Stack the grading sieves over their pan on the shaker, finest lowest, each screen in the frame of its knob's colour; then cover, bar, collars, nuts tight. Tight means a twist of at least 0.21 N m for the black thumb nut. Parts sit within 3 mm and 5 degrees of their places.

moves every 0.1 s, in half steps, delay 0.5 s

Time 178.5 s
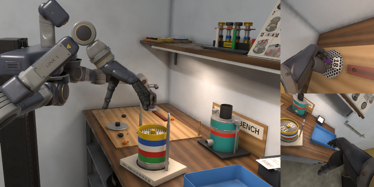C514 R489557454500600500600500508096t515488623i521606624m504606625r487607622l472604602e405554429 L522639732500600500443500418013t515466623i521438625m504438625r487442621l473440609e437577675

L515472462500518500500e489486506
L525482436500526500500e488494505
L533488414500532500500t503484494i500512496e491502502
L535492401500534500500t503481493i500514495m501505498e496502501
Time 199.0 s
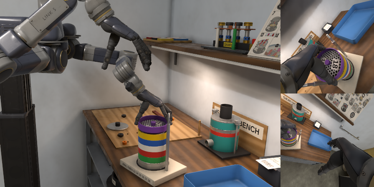C514 R489528453500600500600500508096t515488623i521606624m504606625r487607622l472604602e405524429 L514595521504600500400504502096t515522619i521386620m504388623r487392621l472399604e484543600

L498502501
hold
hold
L498500501
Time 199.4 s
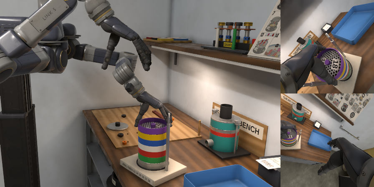C514 R489528453500600500600500508096t515488623i521606624m504606625r487607622l472604602e405524429 L514597520504600493400504502096t515521619i521386620m504388623r487391621l472399604e483545604

hold
hold
hold
Lt496476505i497520507r502509503
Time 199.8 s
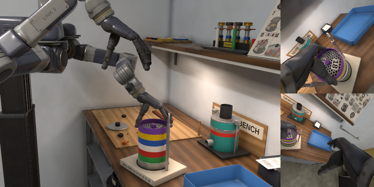C514 R489528453500600500600500508096t515488623i521606624m504606625r487607622l472604602e405524429 L514597520504600492400504502096t515521619i521385620m504388623r487391621l472399604e483546604

L500500500
hold
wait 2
L501500502
hold
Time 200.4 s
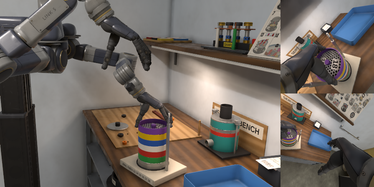C514 R489528453500600500600500508096t515488623i521606624m504606625r487607622l472604602e405524429 L514597520504600492400504502096t515521619i521385620m504388623r487391621l472399604e483546604

L500500500
hold
L498500501
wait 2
Lt498483504i498515505m501506501r501508502
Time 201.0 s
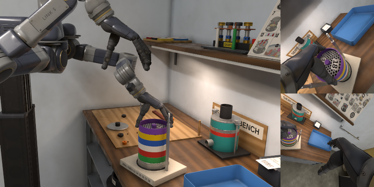C514 R489528453500600500600500508096t515488623i521606624m504606625r487607622l472604602e405524429 L515597520503600492400504502096t514521619i521386620m504388623r487391621l472399604e483546604

Lt499494502i499505502m500502500r500503501
Lt500501500i500499500m500499500r500499500l500499500
L498498501500500500500t500502499i500498499m500498499r500498499l500498499
L498482501504500502500t500503498i500496498m500497498r500497498l500497498e502484490
L497462500507500502500t498503498i500495497m500496497r500497497l500496498e504470483
L497450500510502502500t501507494i500490492m501491492r501489492l499483487e505466481
L497454500509502505500t501506495i500496495r501491493e503470482
L498470501505500503500t500503497i500497496r501492494
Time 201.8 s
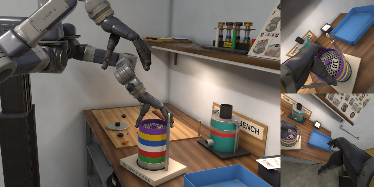C514 R489528453500600500600500508096t515488623i521606624m504606625r487607622l472604602e405524429 L515597520503600492400504502096t514523618i521384620m503386623r487389621l472399604e483546604

Lt500500499i500498496r500496497l499496496
Li500498498l500498498
Lt501499500
hold
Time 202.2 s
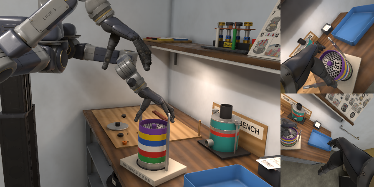C514 R489528453500600500600500508096t515488623i521606624m504606625r487607622l472604602e405524429 L515591520502600497400502502096t514528616i521381618m504381619r487384617l472393600e484541601

Li500501500
hold
hold
Lt500499501i500501501
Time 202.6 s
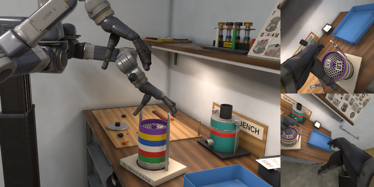C514 R489528453500600500600500508096t515488623i521606624m504606625r487607622l472604602e405524429 L515587520500600499400500502096t515530612i521376613m504376614r488376611l471381591e484538600

Lt500496503i501504504m500503502r500508503l500502502
Lt502491506i502510508m501508506r499541506l501521514
Lt501487508i502514509m502513509r501575481l504557512
Lt501487508i502512507m502514509r502569458l508574483
Li501508504r502536453l506554457
Ll504521463
Lt499499500
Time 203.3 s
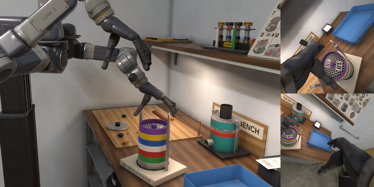C514 R489528453500600500600500508096t515488623i521606624m504606625r487607622l472604602e405524429 L515587520500600499400500502096t515527614i522380616m504378615r488382613l471382592e484538600

hold
L496486508500502500500t499487501i500508501m500509500r500500499l500499496
L496464517500504500500t499483502i500512501m500512500
L494440531500510500500t499484501i500513500m500511500
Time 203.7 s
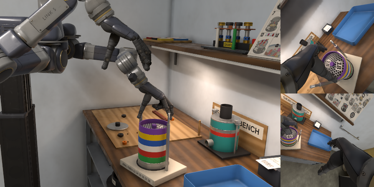C514 R489528453500600500600500508096t515488623i521606624m504606625r487607622l472604602e405524429 L515587520500600499400500502096t516513623i524393624m506393625r489459571l479461571e484538600

L491424549500516500500t500487500i500511500m500512500
L488430567500520500500t500488500i500512500m500512500e501468580
L482454585500526500500t500493500i500511500m500512500e493482602
L481486596500532500500t500496500i500501500m500501500e480506615
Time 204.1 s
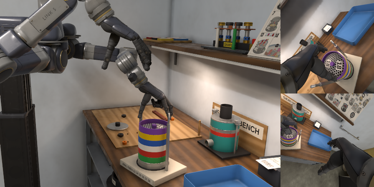C514 R489528453500600500600500508096t515488623i521606624m504606625r487607622l472604602e405524429 L515586520500600500400500503096t516509623i524397625m506396626r490460567l479461562e484538601

L478514599501534502500t501484498i499504500m500505499r500500498l501500498e467528620
L476532597501532502500t500498500i500502500m500503500r500500499l500500499e454536621
L475546593500530500500t501488498i499511499m500511498r500500498l500500498e442542615
L474550588500530500500t500507501i500501500m500502500r500500501l500500501e431544606
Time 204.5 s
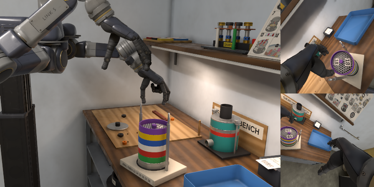C514 R489528453500600500600500508096t515488623i521606624m504606625r487607622l472604602e405524429 L513572530500600499401500514061t515489624i524414626m506413626r490460566l478461560e485532613

L472550588500530500500e419542597
L470550589500530500500e409538591
L470550589500530500500e400532583
L469550588500530500500
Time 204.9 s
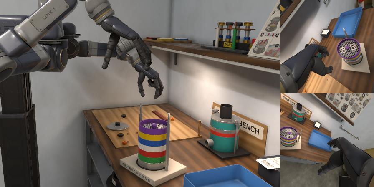C514 R489528454500600500600500508096t515488623i521606624m504606625r487607622l472604602e405524429 L508575554500600500409500540043t515479624i523421626m506420625r490460565l479461559e474539645

L467550589501532502500
L466552588501532502500
L465552586500530500500
L462552586500530500500
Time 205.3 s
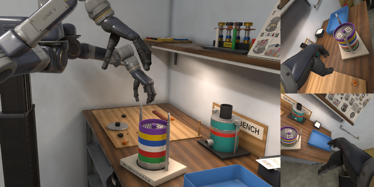C514 R489528453500600500600500508096t515488623i521606624m504606625r487607622l472604602e405524429 L503585570500600500419500558047t515484625i523422626m506422625r490460566l478461560e460545661

L461550584502532499500e412510516
L458550584502532499500e424504508
L456552582501532502500
L455552581501532502500
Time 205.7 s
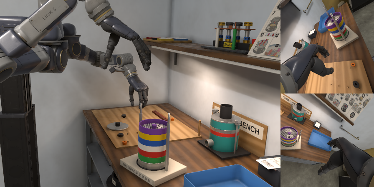C514 R489528454500600500600500508096t515488623i521606624m504606625r487607622l472604602e405524429 L495598592500600500437500577048t515484625i523422626m506422625r490460566l478461560e430552676

L455550581502532499500
L454550579502532499500
L451550579500530500500
L457542567500526500500e476500496
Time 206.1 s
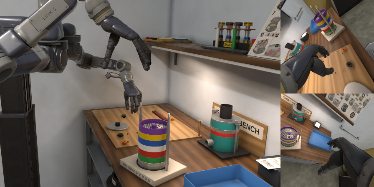C514 R489528454500600500600500508096t515488623i521606624m504606625r487607622l472604602e405524429 L487608608500600500453500588048t515484625i523422626m506422625r490460566l478461560e415554678

L467532551501520502500
L480520532503514500500
L492508512
L497500503
